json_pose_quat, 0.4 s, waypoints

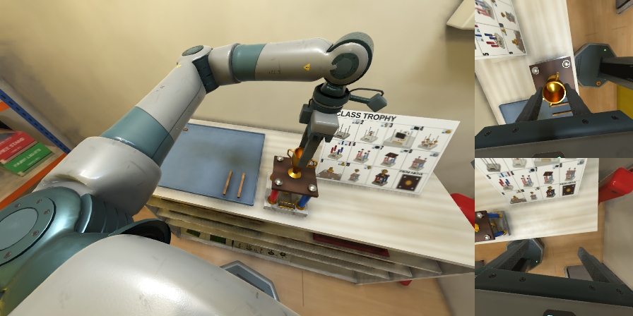R 527 -373 355, 0 0 -100, 0 -100 0, 128. L 497 10 244, 0 0 -100, -98 -20 0, 55. Head 28 49. Camera 124 34 600, 58 31 -75, 47 -88 0
{"right": {"position": [0.527, -0.373, 0.355], "rotation": [0.000, -1.000, 0.000, 0.001], "gripper": 0.128}, "left": {"position": [0.497, 0.010, 0.244], "rotation": [0.001, -0.775, 0.631, 0.000], "gripper": 0.055}, "head": [0.485, 0.850]}

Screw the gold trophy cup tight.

{"right": {"position": [0.527, -0.372, 0.355]}, "left": {"position": [0.498, 0.010, 0.243], "rotation": [0.000, -0.775, 0.632, 0.000], "gripper": 0.100}}
